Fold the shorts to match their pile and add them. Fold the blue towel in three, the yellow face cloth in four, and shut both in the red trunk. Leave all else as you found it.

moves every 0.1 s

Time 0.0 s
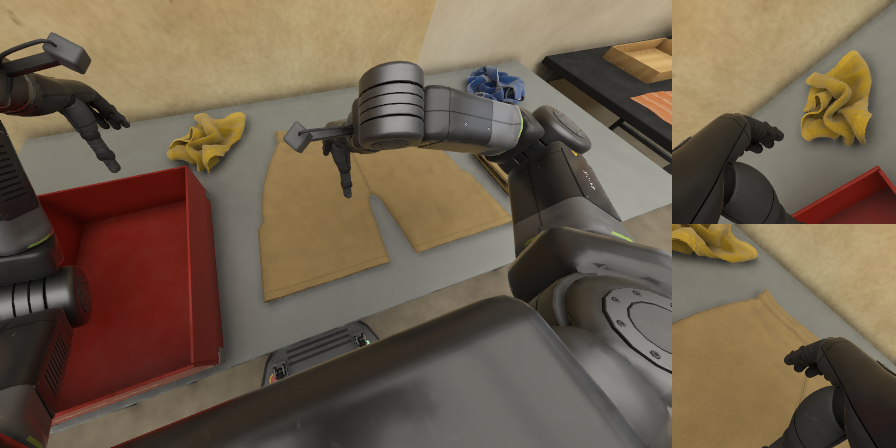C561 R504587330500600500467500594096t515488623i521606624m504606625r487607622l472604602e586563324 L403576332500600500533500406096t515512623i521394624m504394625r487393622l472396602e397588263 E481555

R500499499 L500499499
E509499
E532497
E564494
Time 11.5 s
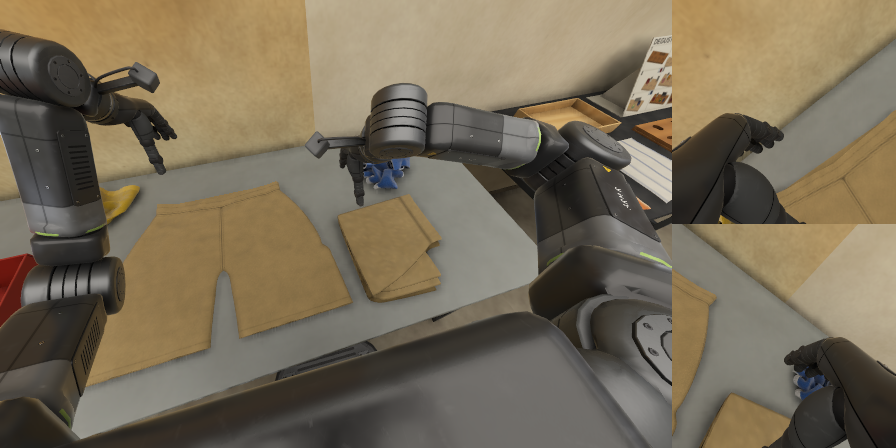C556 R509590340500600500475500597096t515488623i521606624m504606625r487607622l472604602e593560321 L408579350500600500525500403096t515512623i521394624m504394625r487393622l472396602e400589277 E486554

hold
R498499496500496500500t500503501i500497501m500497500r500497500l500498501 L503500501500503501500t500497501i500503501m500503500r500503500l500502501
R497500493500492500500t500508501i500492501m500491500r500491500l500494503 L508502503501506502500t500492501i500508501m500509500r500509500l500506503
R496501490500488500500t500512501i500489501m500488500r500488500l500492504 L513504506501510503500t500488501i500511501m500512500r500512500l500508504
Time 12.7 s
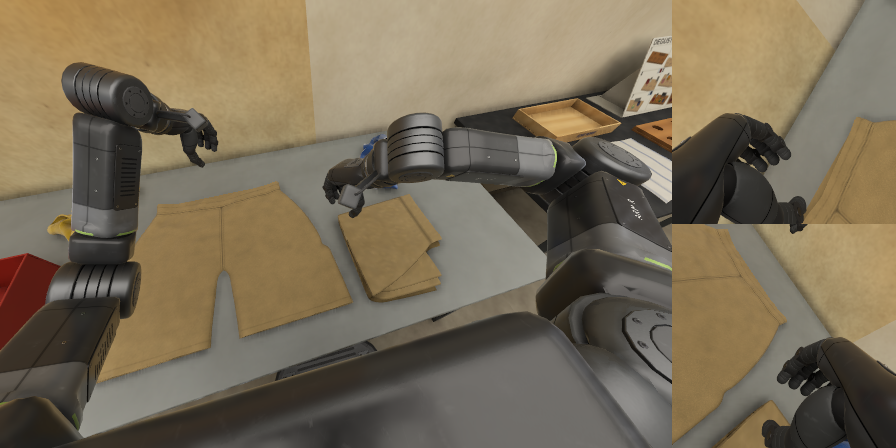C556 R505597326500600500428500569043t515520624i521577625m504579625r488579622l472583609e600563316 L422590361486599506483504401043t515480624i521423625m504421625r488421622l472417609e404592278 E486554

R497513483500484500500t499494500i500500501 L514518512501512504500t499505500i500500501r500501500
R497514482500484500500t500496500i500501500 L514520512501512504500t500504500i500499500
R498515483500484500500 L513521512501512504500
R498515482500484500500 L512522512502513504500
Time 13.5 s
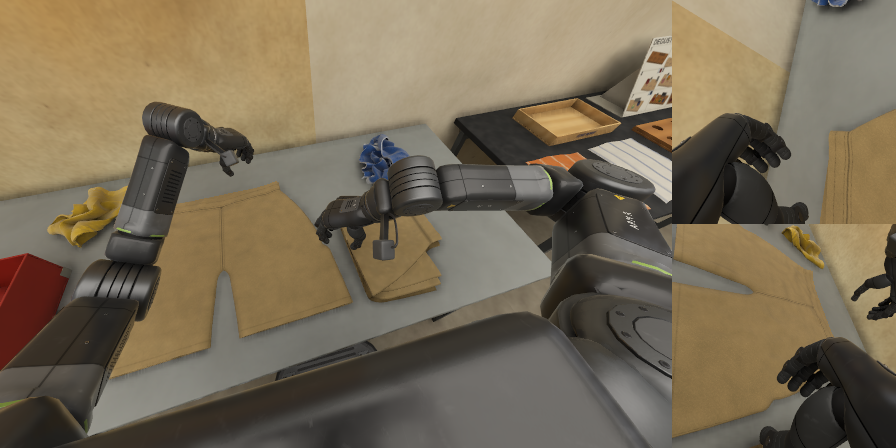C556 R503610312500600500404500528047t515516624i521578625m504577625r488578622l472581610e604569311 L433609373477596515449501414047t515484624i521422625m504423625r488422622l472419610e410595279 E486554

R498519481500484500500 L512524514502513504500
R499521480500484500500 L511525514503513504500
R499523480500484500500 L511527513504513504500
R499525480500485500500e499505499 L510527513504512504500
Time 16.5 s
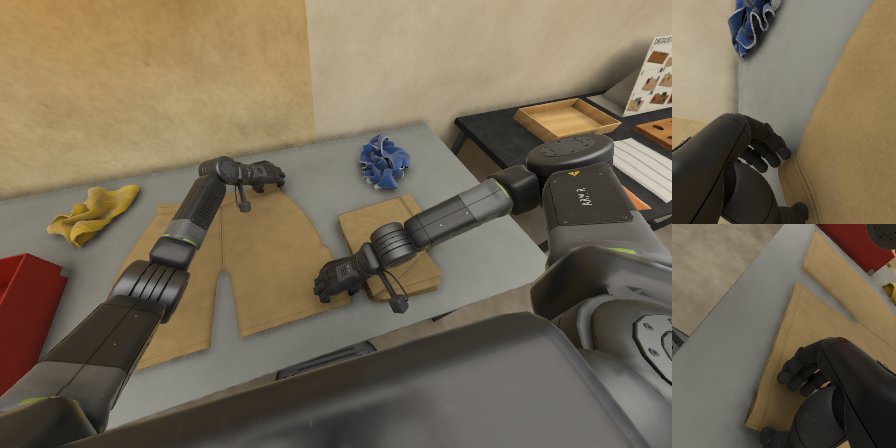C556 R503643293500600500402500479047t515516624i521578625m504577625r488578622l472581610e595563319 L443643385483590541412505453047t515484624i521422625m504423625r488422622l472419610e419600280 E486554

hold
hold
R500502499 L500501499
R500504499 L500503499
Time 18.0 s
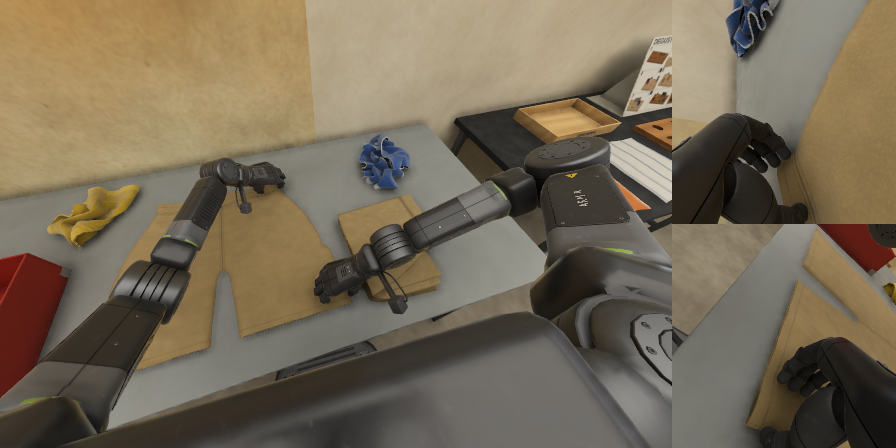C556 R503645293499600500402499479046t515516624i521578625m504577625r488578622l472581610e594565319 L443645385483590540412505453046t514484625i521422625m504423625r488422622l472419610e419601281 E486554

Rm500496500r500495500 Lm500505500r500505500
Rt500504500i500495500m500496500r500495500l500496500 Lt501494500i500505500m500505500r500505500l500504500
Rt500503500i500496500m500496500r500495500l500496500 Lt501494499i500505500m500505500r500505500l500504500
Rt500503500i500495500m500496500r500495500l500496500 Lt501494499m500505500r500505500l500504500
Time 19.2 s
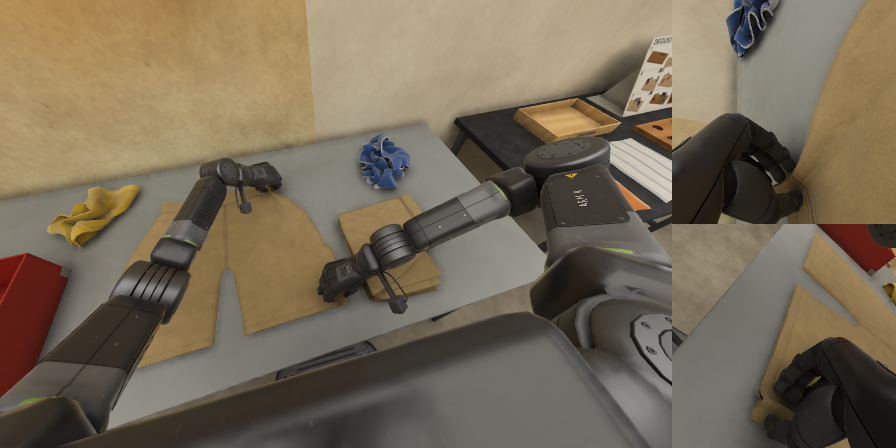C556 R503645293499600500402499479019t515528624i521564625m504562625r488558622l473562610e595565319 L443645385483590540412505453015t515470625i521439626m504442626r488441622l473438610e419601280 E486554

Rt500504500m500495500r500494500l500494500 Lt500493499i500506499m500506499r500505500l500506500
Rt500504500i500494500m500495500r500494500l500494500 Lt500494500i500507500m500506500r500505500l500506500
Rt500505500i500493499m500495500r500494500l500494500 Lt500494500i500506500m500506500r500506500l500506500
Rt500505500i500493499m500495500r500494499l500494500 Lt500493499i500507499m500506499r500506500l500506500
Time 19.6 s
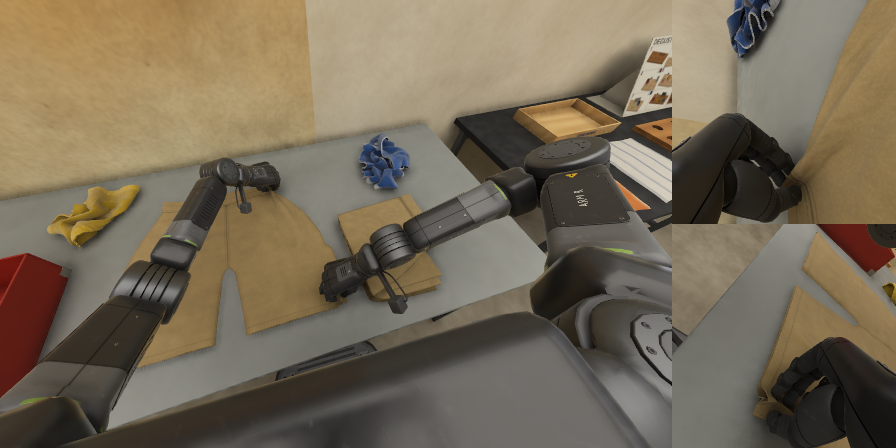C556 R503645293499600500402499479009t515533624i521558626m504556625r487551622l472555610e595565319 L444644385483590541412505453005t515467626i521445627m504448626r488448622l472445610e419601281 E486554

Rt500505500i500493499m500495500l500494499 Lt500497499i500508498m500506499r500505500l500506499
Rt500506500i500494500m500495500 Lt502479493i499512496m500506497
Rt500506500i500494500m500495500 Lt504464484i498519491m501510494
Rt500508499i500492498m500494499r500499500 Lt506453475i497524488m501513492
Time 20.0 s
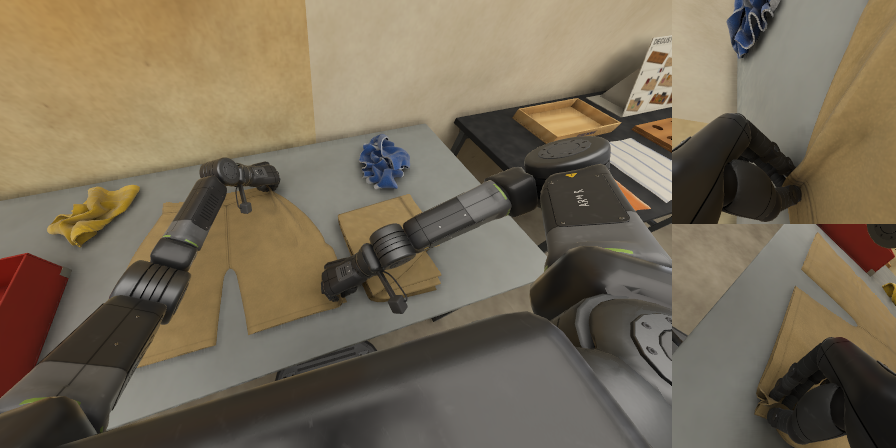C556 R503645293499600500402499479003t515535626i521554627m504552626r487548622l472549609e594564319 L444644385483590541412505453002t515466625i521448626m504449626r488453622l472451609e419601281 E486554

Rt501512496i499492497m500496498
Rt503529489i498485494m501491496 L499501500m500514492
Rt506543478i497478490m502487493
Rt507546474i498476488m502486492
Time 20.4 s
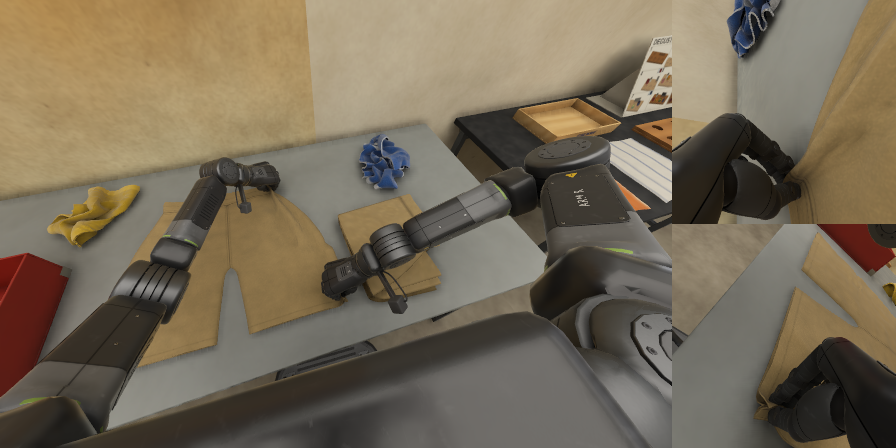C556 R503645293499600500402499479000t514536625i520550625m503551626r487548622l472549609e594564320 L443644385483590541412505453001t515464625i522447626m505448627r488453622l472451609e419601281 E486554

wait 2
Rt507546475m504486493
hold
Rt507546474
Ri497475487m503485492
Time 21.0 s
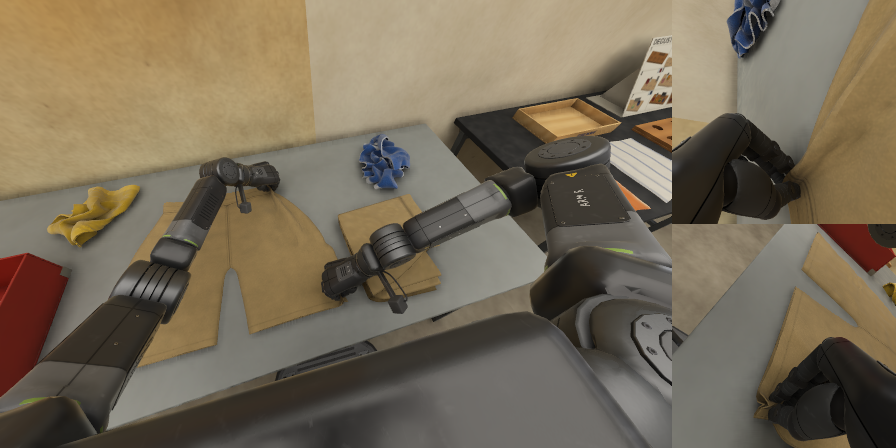C556 R503644293499600500402500479000t514537625i521551626m503551626r487548622l472549609e594564320 L443644385483590541412505453001t515464625i522447626m504448627r488453622l472451609e419600281 E486554

R499498498 L499499499
R497492498 L497495499
R494484497 L496489498
R491477496 L495484498
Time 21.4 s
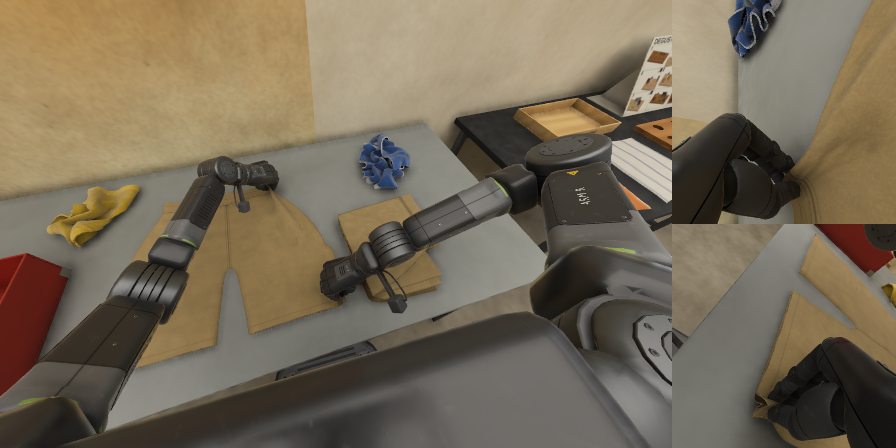C556 R502641293500600500402500479000t515537625i522551626m503552627r487547622l472549609e594563320 L443642385483590540412505453000t515463625i522447627m504448627r488453622l472451609e418600280 E486554

R489474495 L494483497i496526487
R488474495 L493483498
R488475495 L493484498
R488477495 L493485497
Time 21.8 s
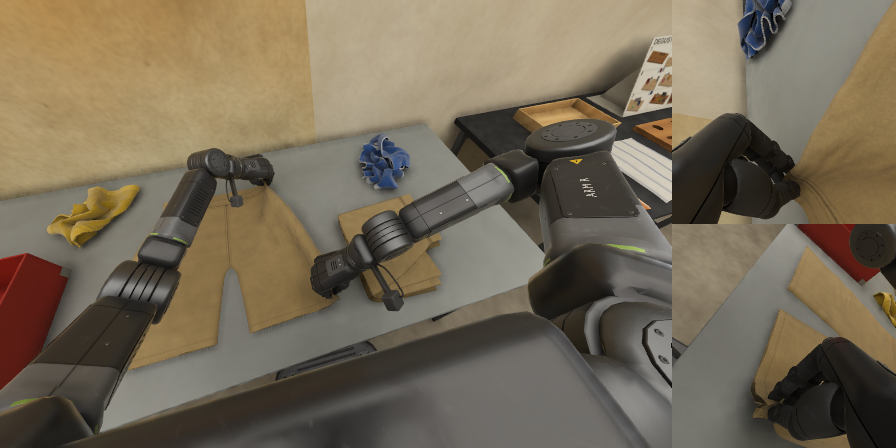C556 R498632291500600500402500479000t515537625i522551626m503552627r487547622l472549609e590558322 L441637384483590541412505453000t515463625i522447627m504448627r488453622l472451609e415599280 E486554

R486478495 L494486497500499501500
R485478495 L494486497
R484478495 L493487498499498501500
R484479494 L492487497
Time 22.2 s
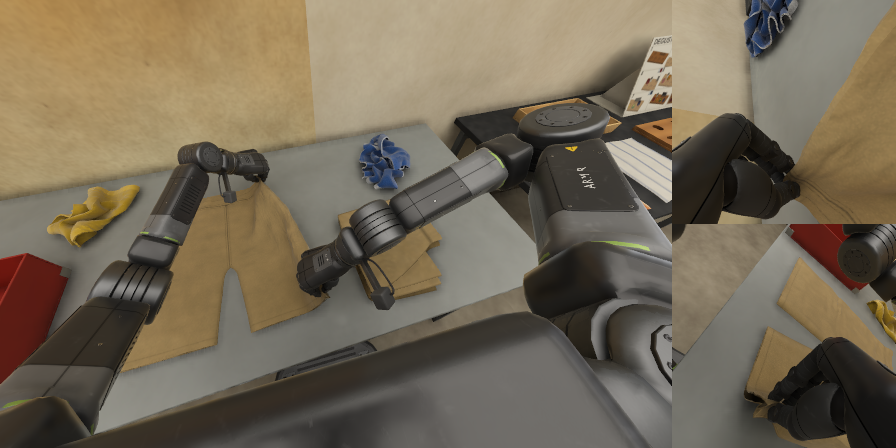C556 R492623290500600500402500479000t515537625i522551626m503552627r487547622l472549609e584554326 L438631383482590540413504452000t515463625i522447627m504448627r488453622l472451609e413598279 E486554

R483480494 L492487497500499501500
R482480494e479485508 L492488497500499501500
R481480494 L492489497499498501500
R481481493 L492489497
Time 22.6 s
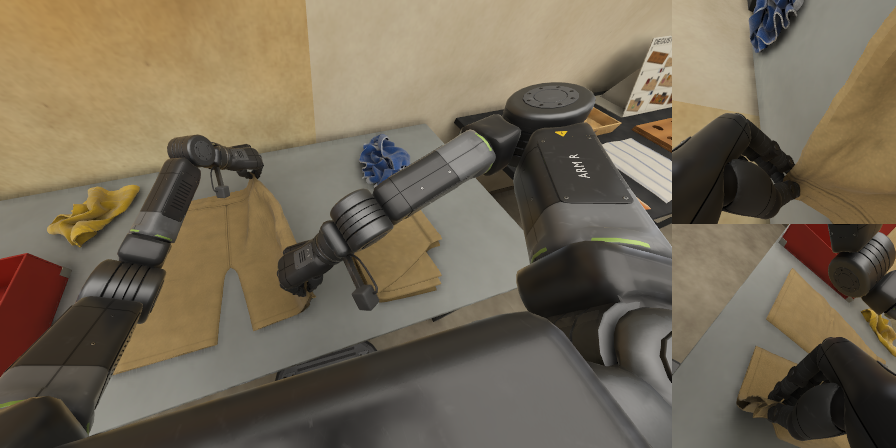C556 R484614287500600500402500479000t515537625i522551626m503552627r487547622l472549609e575549329 L434626382479590539414502449000t515463625i522447627m504448627r488453622l472451609e411596279 E486554

R480481493 L492489497500499501500
R479482493 L492489498500498501500
R479483493 L492490498
R481485494 L492492497499499501500
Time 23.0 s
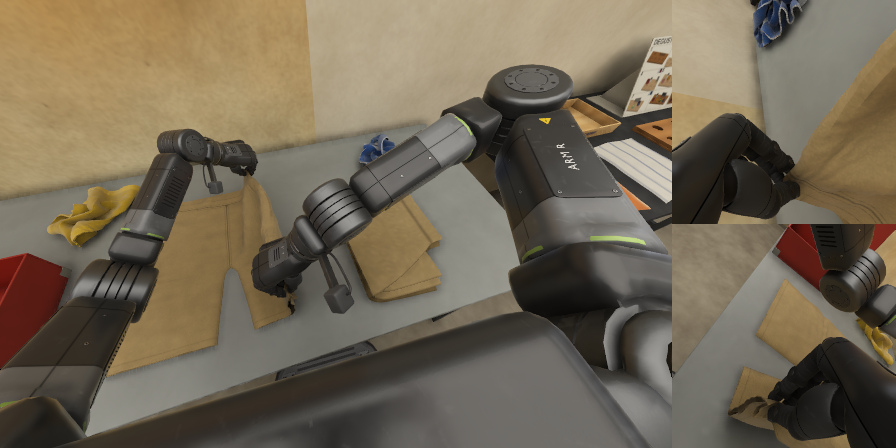C556 R475607284500600500402500478000t515537625i522551626m503552627r487547622l472549609e565544331 L431622382478590538415501447000t515463625i522447627m504448627r488453622l472451609e409595279 E486554

R484488495 L493494497499499501500
R487491495 L495495498
R492494496 L498496499
R497496498 L500497499
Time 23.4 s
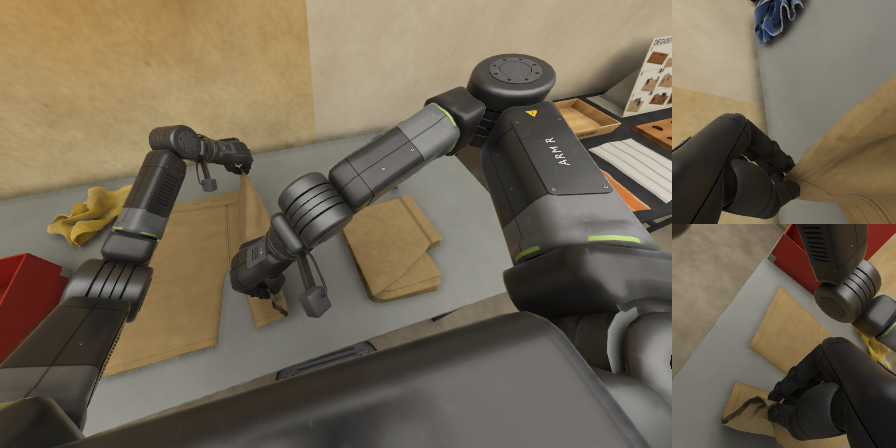C556 R470603283500600500402500478000t515537625i522551626m503552627r487547622l472549609e558542331 L428621381477590537415500447000t515463625i522447627m504448627r488453622l472451609e407594279 E486554

hold
L501499499
hold
hold
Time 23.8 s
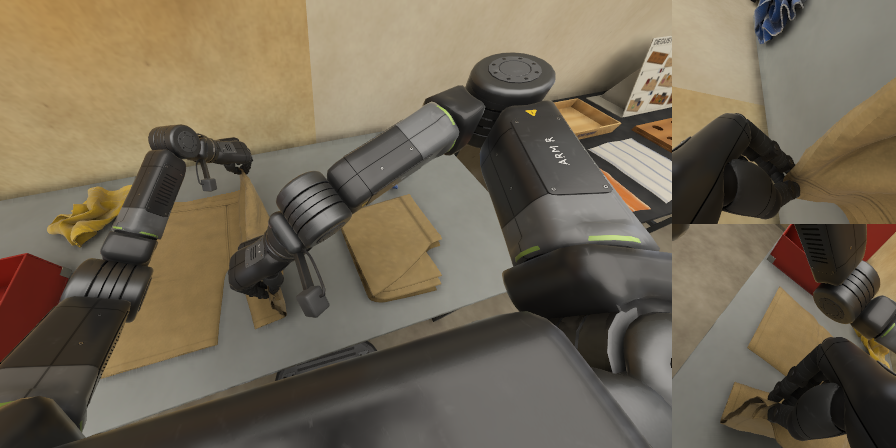C556 R469603283500600500402500479000t515537625i522551626m503552627r487547622l472549609e558542331 L428621381477590537415500447000t515463625i522447627m504448627r488453622l472451609e407594279 E486554

R501500499
R502500500 L501499499
hold
hold
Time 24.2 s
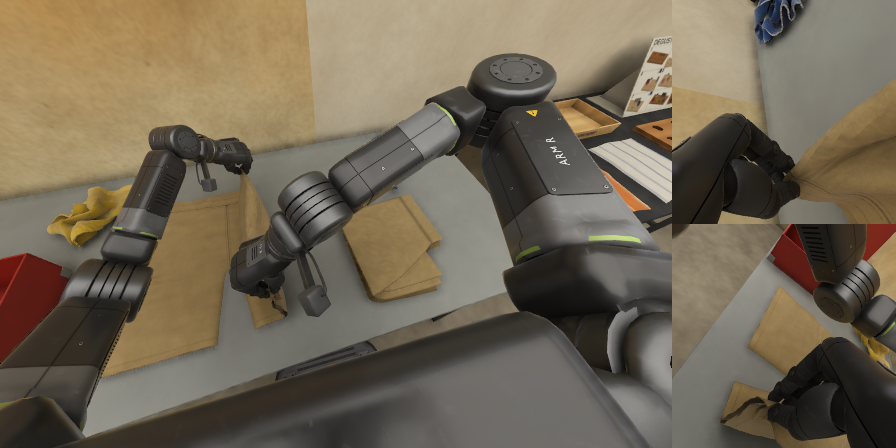C556 R470603283500600500402500479000t515537625i522551626m503552627r487547622l472549609e558542331 L428621381477590537415500447000t515463625i522447627m504448627r488453622l472451609e407594279 E486554

L501499499
hold
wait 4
B500503499
B498511497
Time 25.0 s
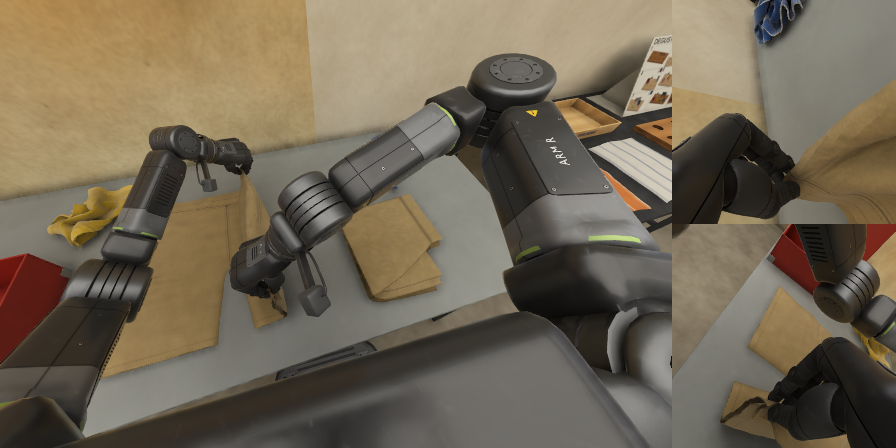C556 R469603283500600500402500479000t515537625i522551626m503552627r487547622l472549609e558542331 L428621381477590537415500447000t515463625i522447627m504448627r488453622l472451609e407594278 E486554

B497522494
B496533492
B494543490
B493551488
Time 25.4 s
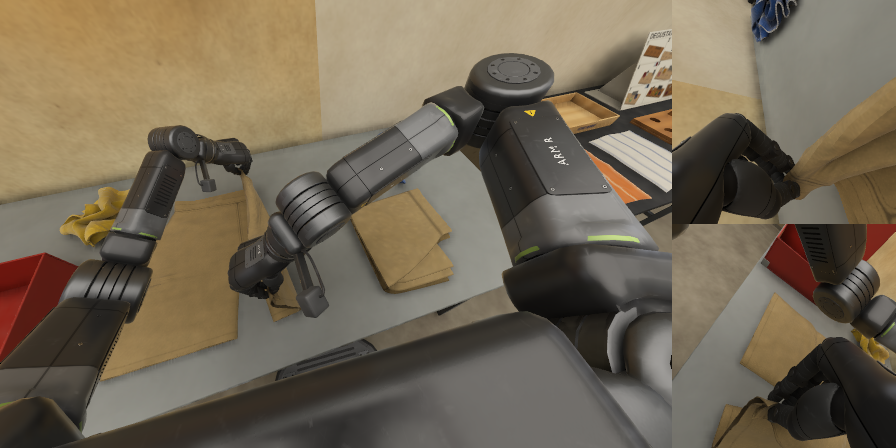C556 R469603283499600500402499478000t515537625i522551626m503552627r487547622l472549609e557542331 L427621380477590537415500447000t515463625i522447627m504448627r488453622l472451609e406594278 E486554

B493557486
B493560485
B492562485
L500499500 B492560485
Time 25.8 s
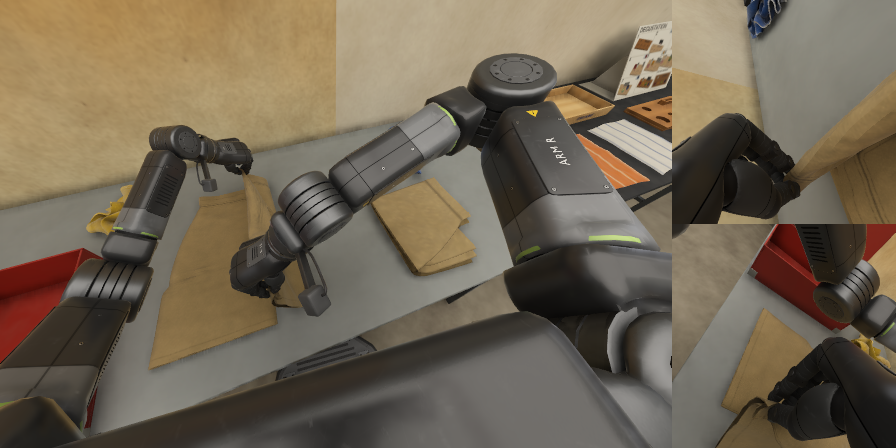C556 R470603283500600500402500479000t515537625i522551626m503552627r487547622l472549609e561542333 L428621381477590537415500447000t515463625i522447627m504448627r488453622l472451609e410594279 E486554

B492558486
R502499499 B493554486
B494547488
B495538491
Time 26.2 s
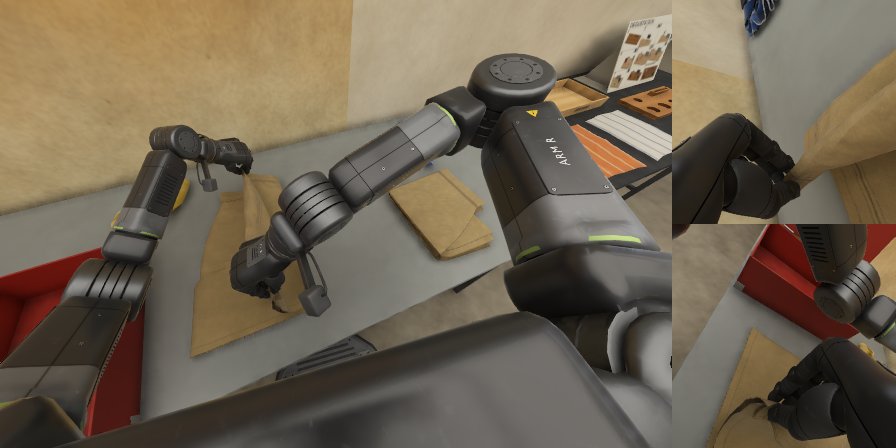C556 R470603283500600500402500478000t515537625i522551626m503552627r487547622l472549609e560542332 L429621381477590537415500447000t515463625i522447627m504448627r488453622l472451609e409594279 E486554

B496528493
B498517495
hold
hold
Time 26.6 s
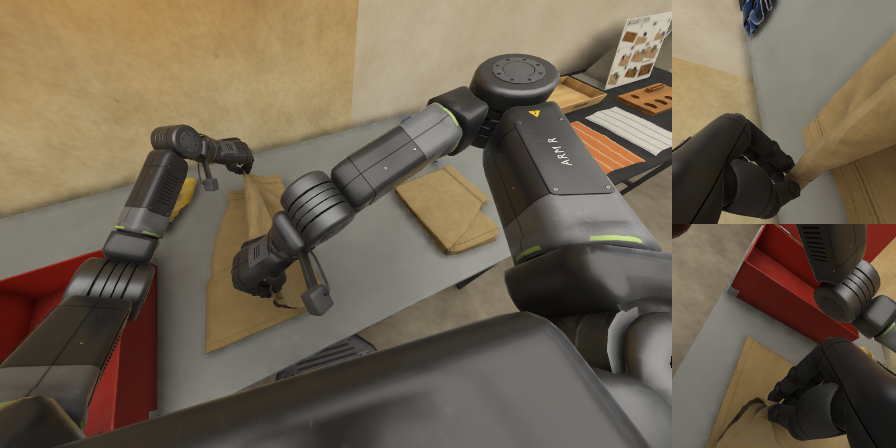C556 R471603283500600500402500479000t515537625i522551626m503552627r487547622l472549609e561542332 L429621381477590537415500447000t515463625i522447627m504448627r488453622l472451609e409594280 E486554

hold
hold
hold
hold
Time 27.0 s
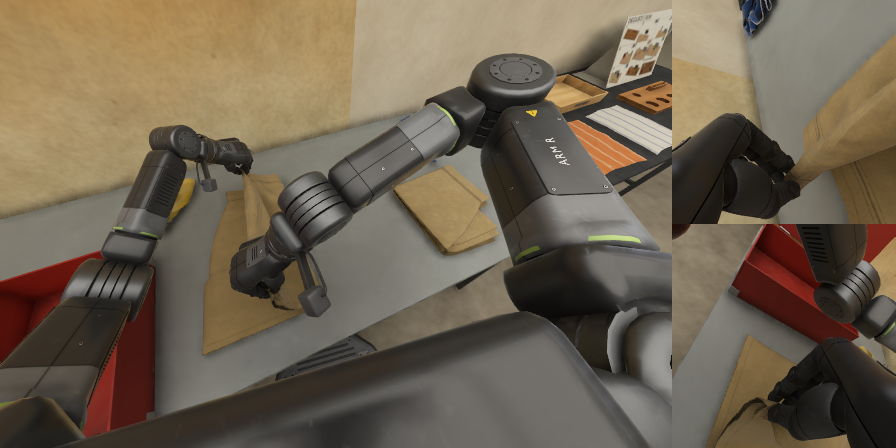C556 R470603283500600500402500478000t515537625i522551626m503552627r487547622l472549609e558542331 L428621381477590537415500447000t515463625i522447627m504448627r488453622l472451609e407594279 E486554

hold
hold
hold
hold
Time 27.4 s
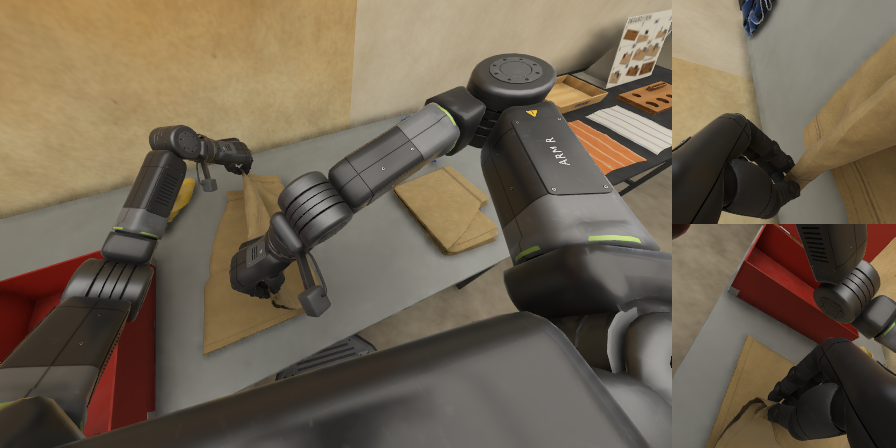C556 R470603283500600500402500478000t515537625i522551626m503552627r487547622l472549609e558542331 L428621381477590537415500447000t515463625i522447627m504448627r488453622l472451609e407594279 E486554

hold
hold
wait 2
R494502497500499500500 L498500498500501500500
R488505494 L496501497501501499500
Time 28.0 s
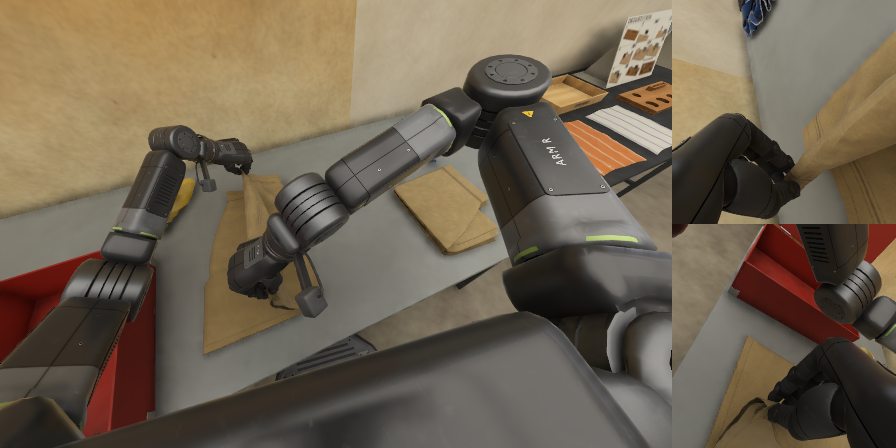C556 R468604282500600500403500478000t515537625i522551626m503552627r487547622l472549609e557542331 L428621381477590537415500447000t515463625i522446627m504448627r488453622l472451609e407594278 E486554

R482508491500498500500 L493504496501502498500
R478510490500498500500 L491505496501503498500
R477511490500497500500 L490505496501503498500
R477512490500497500500 L491505496501502498500
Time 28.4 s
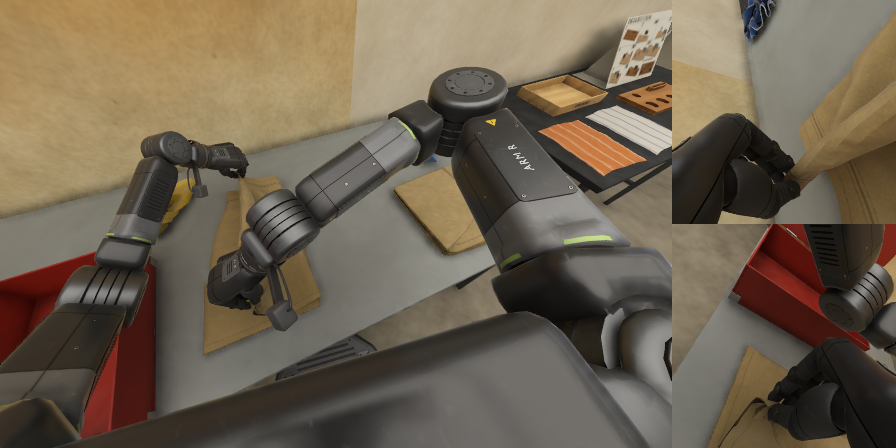C556 R459608279500600500403500474000t515537625i522551626m503552627r487547622l472549609e546546331 L424624379482590539413504450000t515462625i522446627m504448627r488453622l472451609e406595276 E486554

R479513491 L493506496501502498500
R480514491500498501500 L494507496501503498500
R481515492500497501500 L494507496501503498500
R482515492501497500500 L493507497501503498500
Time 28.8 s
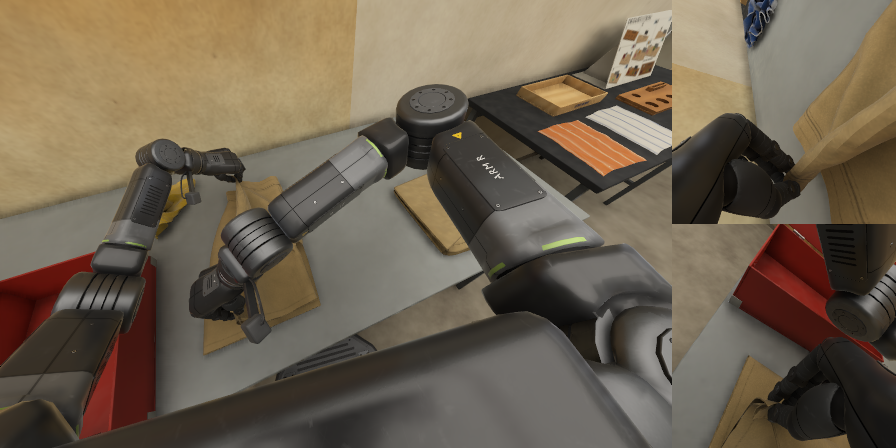C556 R451614276500600500404500471000t515537625i522551626m503552627r487547622l472549609e536551330 L422627378485590541412507453000t515462625i522446627m504448627r488453622l472451609e404597274 E486554

R483515492501497500500 L494507497501503498500
R483516492 L494508496501503498500
R484517493500498501500 L495508496500503498500
R485518494500498501500e487520494 L495508497500503497500
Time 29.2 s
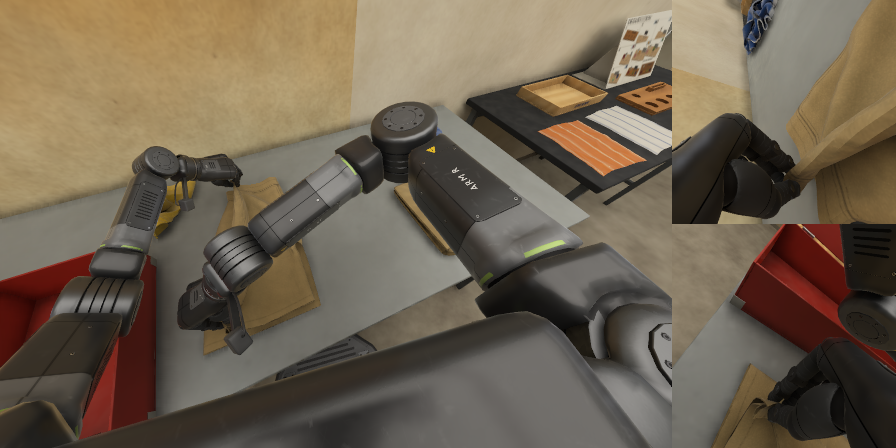C556 R443622272500600500405500467000t515537625i522551626m503552627r487547622l472549609e528556327 L419631377491590542410511458000t516462625i522446627m504448627r488453622l472451609e404598273 E486554

R486519494500498500500e488529492 L495508497501503497500
R486520494500498500500e490534491 L495510497501504497500
R486521493500498500500e491534489 L495510497501504498500
R487521494500498501500e493533488 L496510497501503498500
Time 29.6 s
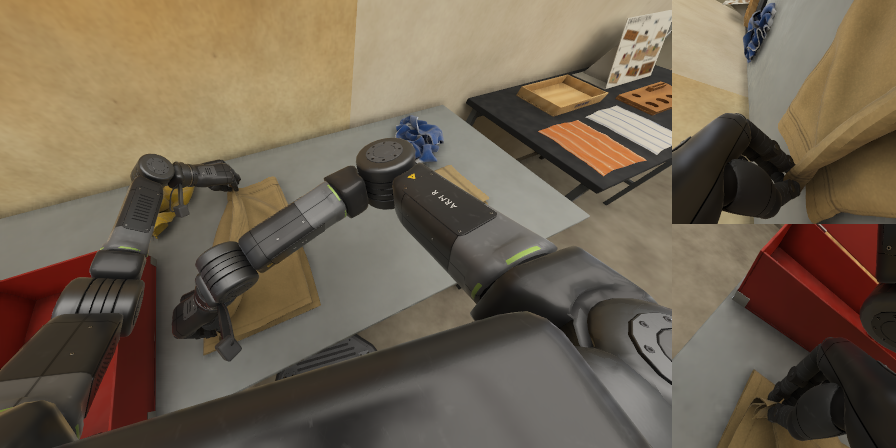C556 R437630270501600500406500465000t515537625i522551626m503552627r487547622l472549609e523569323 L417635376496590544409515462000t516462625i522446627m504448627r488453622l472451609e404598273 E486554

R489520495500498501500e495532487 L496510497501503498500
R491519495500498500500e496530488 L497510497501503498500
R493515496500498500500e497523489 L498506498500503498500
R495512497e498518491 L498505498
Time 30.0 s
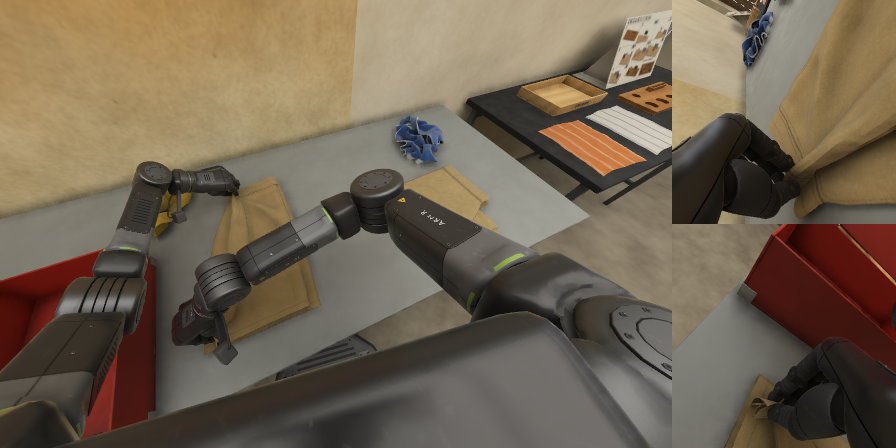C556 R433639269501600500407500462000t515537625i522551626m503552627r487547622l472549609e522581318 L415640375501589545408518466000t516462625i522446627m504448627r488453622l472451609e405598273 E486554

R498506499 L499501499500501499500
hold
hold
hold
R506491501e507504501 L504495501500499501500
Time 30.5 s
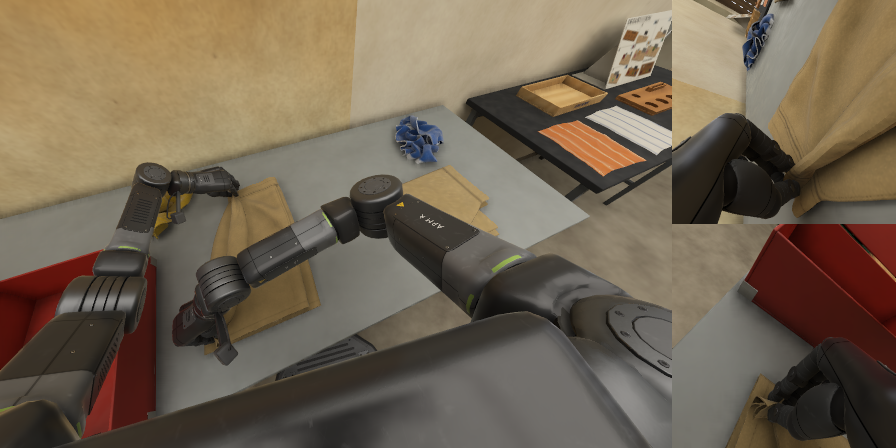C556 R432641268500600500408500462000t515537625i522551626m503552627r487547622l472549609e521583317 L415640375503589545407519467000t516462625i522446627m504448627r488453622l472451609e405598274 E486554

R512482504e514506503 L506491502500498502500
R519474507500502500500e518499509 L509487503500498503500
R524470508e518484515 L511486503500497503500
R525469509500502500500e519477517 L513485504499497503500
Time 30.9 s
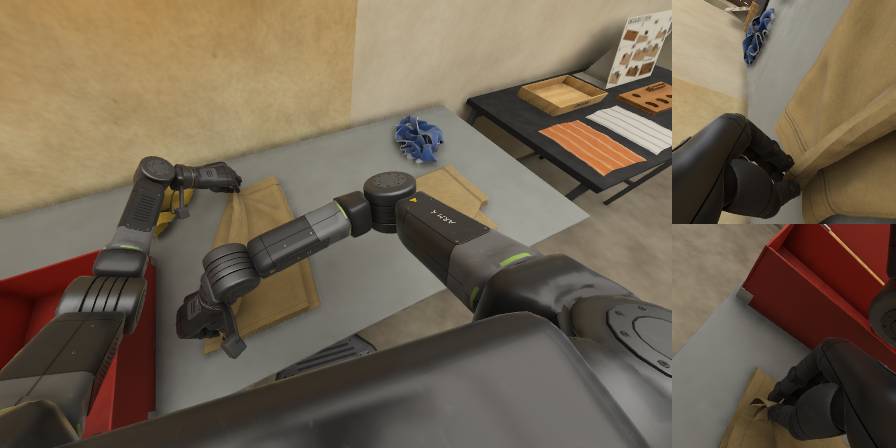C556 R439631271500600500407500464000t515537625i522551626m503552627r487547622l472549609e528582321 L418636377498590544408516464000t516462625i522446627m504448627r488453622l472451609e405598274 E486554

R525469509500502500500 L513485505499497502500
R526471509500502500500 L514485506499497502500
R527471510500502500500 L515486505500497503500
R528472510 L517486506500497503500
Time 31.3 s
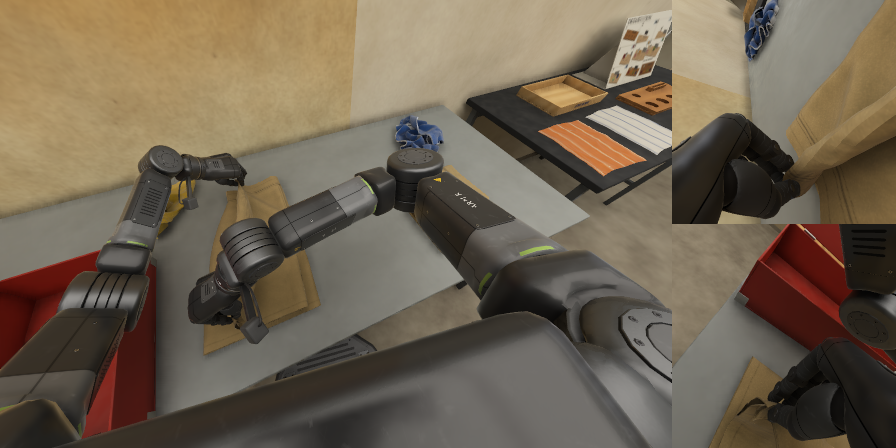C556 R449619276499600500406499467000t515537625i522551626m503552627r487547622l472549609e538574326 L423631379493590543409512460000t516462625i522446627m504448627r488453622l472451609e406597275 E486554

R528474510500502500500 L517487506499497503500
R528475510 L517487506499496503500
R529475511500502499500 L517487506500495503500
R529476511500502499500 L519488507500495502500
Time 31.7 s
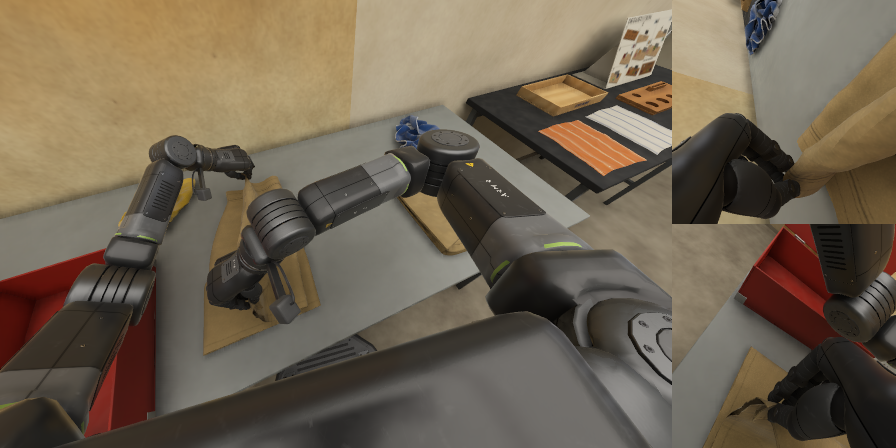C556 R460608280499600500405499469000t515537625i522551626m503552627r487547622l472549609e550567330 L429626382487590542411508454000t516462625i522446627m504449627r488453622l472451609e408596278 E486554

R530476511 L520488508500495502500
R532477511500502500500 L521488508499495503500
R532478511 L522488509499495503500
R532479512500502500500 L522490509500495503500
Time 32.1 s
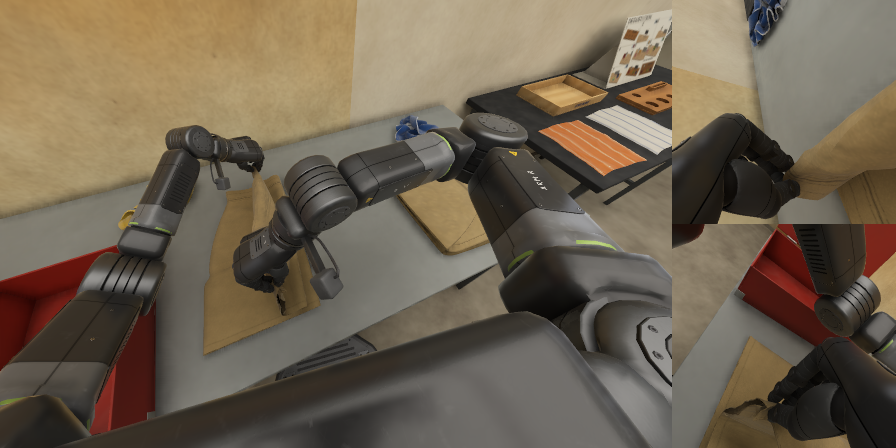C556 R473599285499600500404499472000t515537625i522551626m503552627r487547622l472549609e565561330 L437621385481590539415504448000t516462625i522446627m504449627r488453622l472451609e413594282 E486554

R532480512500502499500 L522490509500495503500
R531482511 L522491508500496503500
R527485510500501499500 L520491507500496503500
R522488508500501500500e527501491 L516493506500497502500
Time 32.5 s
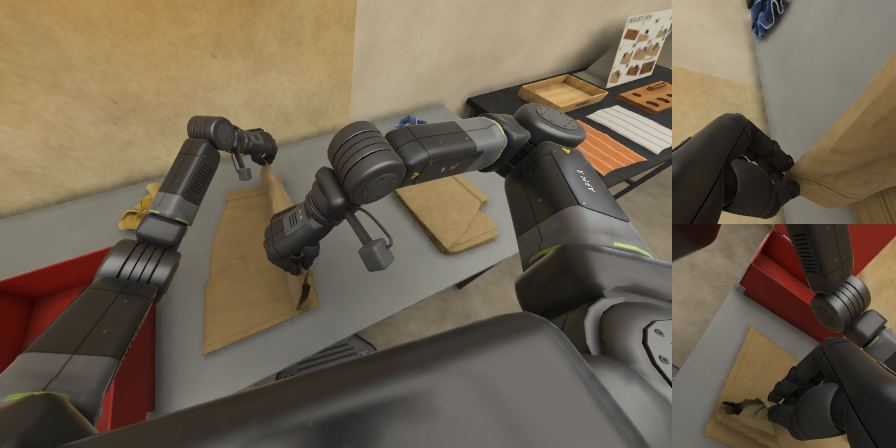C556 R486592291500600500403500474000t515537625i522551626m503552627r487547622l472549609e580556327 L446618389475589538418501443000t515462625i522446627m504449627r488453622l472451609e418591287 E486554

R516491505500501500500e518503492 L512495505500497501500
R509495502 L506497502
hold
hold
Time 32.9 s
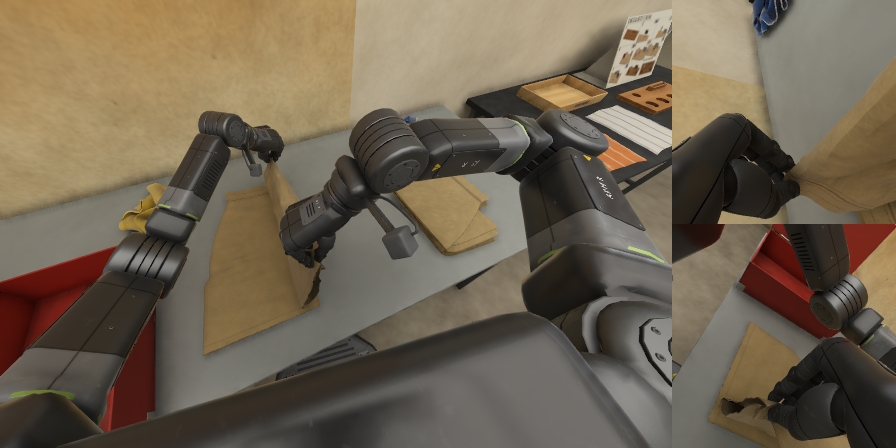C556 R490590293499600500403499475000t515537625i522551626m503552627r487547622l472549609e585557325 L449617391473589537420500440000t515462625i522446627m504449627r488453622l472451609e421590288 E486554

hold
hold
L500498499
R499498498
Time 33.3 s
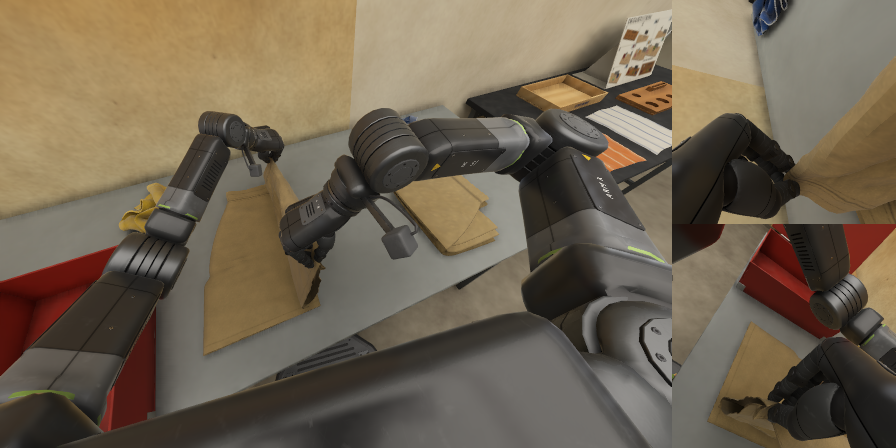C556 R490590293500600500403500475000t515537625i522551626m503552627r487547622l472549609e585557325 L449617391473589537420500440000t515462625i522446627m504449627r488453622l472451609e421590288 E486554

L499498499
L499498499
hold
hold
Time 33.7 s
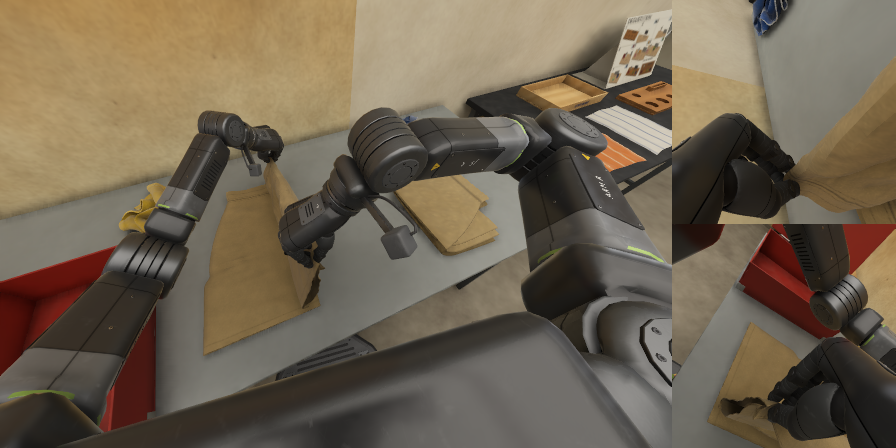C556 R490590293500600500403500475000t515537625i522551626m503552627r487547622l472549609e585557325 L449617391473589537420500440000t515462625i522446627m504449627r488453622l472451609e421590288 E486554

hold
hold
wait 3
R506494501500506500500 L509496503500499501500
R513488504500512500500 L518493507501497501500
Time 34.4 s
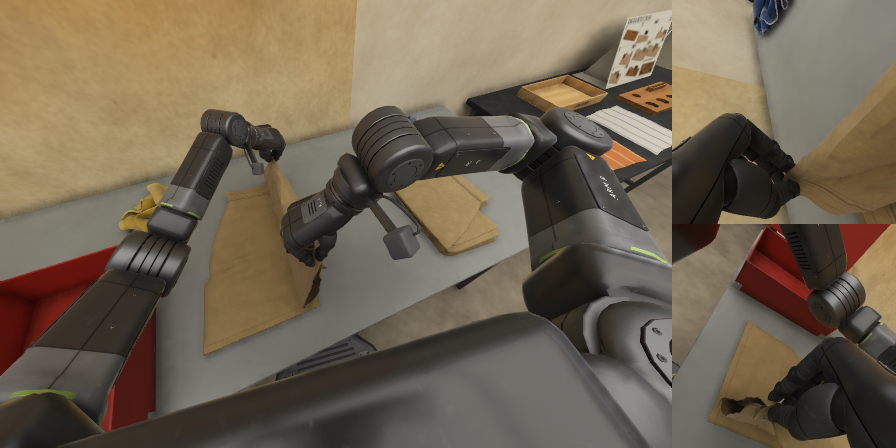C556 R491589293500600500403500478000t515537625i522551626m503552627r487547622l472549609e586557325 L450617391472589537420500440000t515462625i522446627m504449627r488453622l472451609e422590289 E486554

R517485506500514500500 L523490509501496501500
R517486506500514500500 L521491508501496501500
R510490503500509500500 L513493505
hold
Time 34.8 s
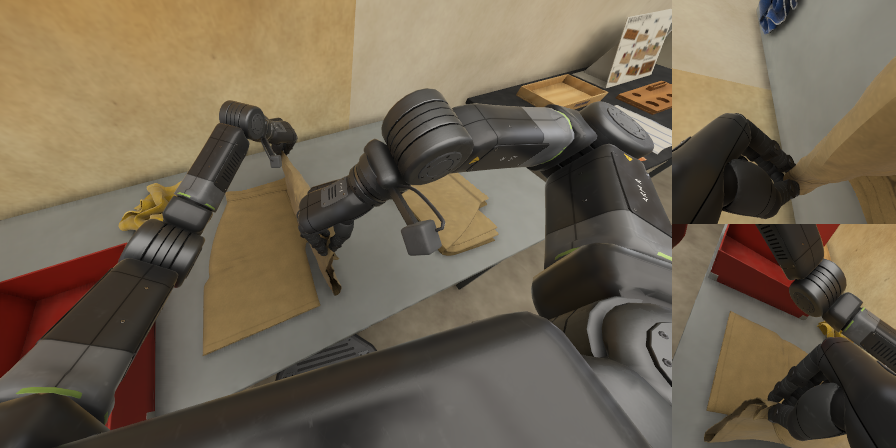C556 R496584296499600500400499496000t515537625i522551626m503552627r487547622l472549609e593553321 L458614395469588536423499436000t515461624i523446627m504449627r488453622l472451609e428587293 E486554

hold
hold
hold
hold
